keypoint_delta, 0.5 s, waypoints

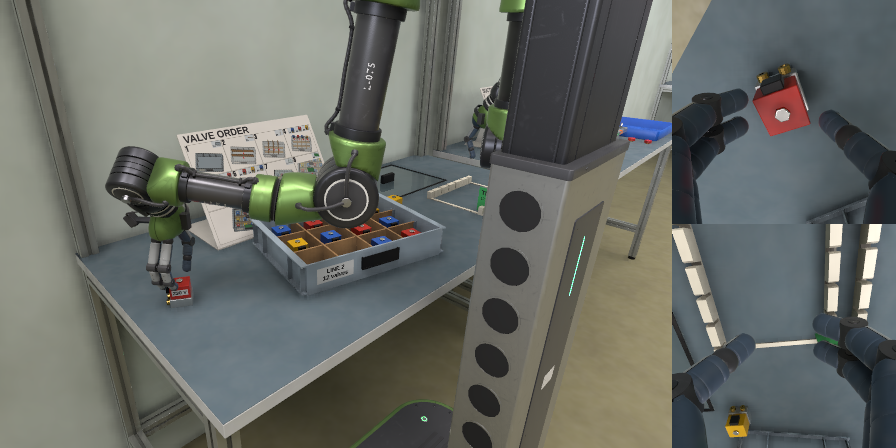R 453 360 1332, 0 100 0, 69 0 -73, 44, tips 0 -31 146, 12 30 147, -12 30 147. L -311 448 758, 0 100 0, 19 0 98, 53, tips 0 36 146, 12 -35 147, -12 -35 146. Base. Camera 512, 0 41 91, 100 -1 0

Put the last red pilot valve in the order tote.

R500500500503500497497500504t500501500i500500500m500499500 L501515500500500505498500496t500500500i500500500 B500500500
